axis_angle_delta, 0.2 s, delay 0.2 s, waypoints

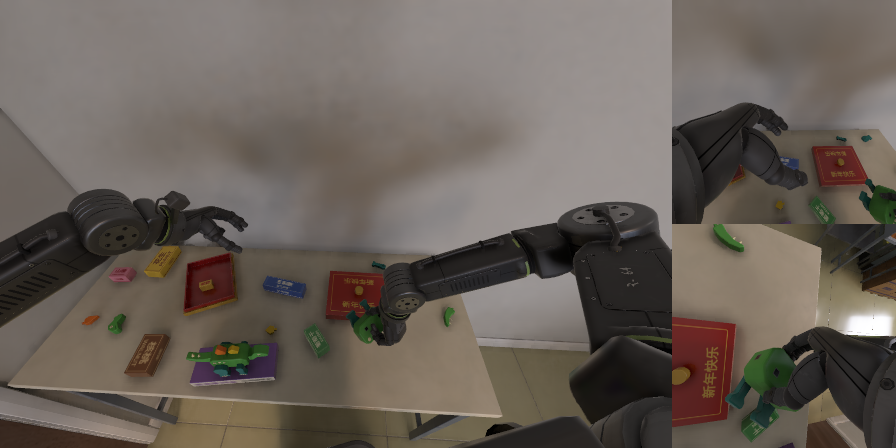R 372 -172 144, 45 42 -79, -65 -45 -61, 43, tips 13 8 104, 20 63 105, 4 64 104, -8 29 85, -19 36 84. L 508 102 380, -12 -66 -75, -99 1 15, 62, tips 13 -2 104, 20 -76 105, 5 -76 105, -8 -34 55, -18 -33 50. Base. Camera 134 -17 746, 70 -15 -70, -21 -98 0

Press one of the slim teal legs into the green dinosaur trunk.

right position: 7.0 7.0 5.0; rotation: 0.33 -0.79 0.52 53.9; gripper: 2.9; thumb: 0.3 4.3 -1.5; index: -0.2 -2.1 -0.6; middle: 0.0 -2.1 -0.7; ring: 0.0 0.0 0.0; little: 0.1 0.0 -0.1
left position: -0.5 -6.5 -10.9; rotation: -0.52 0.84 0.16 39.9; gripper: 6.2; thumb: 0.0 0.0 0.0; index: 0.0 0.0 0.0; middle: 0.0 0.0 0.0; ring: 0.0 0.0 0.0; little: 0.0 0.0 0.0
base: 0.0 0.1 0.0
